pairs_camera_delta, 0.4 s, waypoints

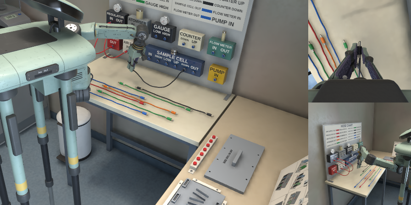R -129 -206 1923, -27 67 69, 76 -30 58, 11. Base. Camera 984, 8 -84 -54

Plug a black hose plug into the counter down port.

position x=+89 y=-39 z=-43 rotation rx=-2.0 ry=+21.0 rz=+13.3 grip=-11 | base forward=+0 left=+0 turn_left=+0.0
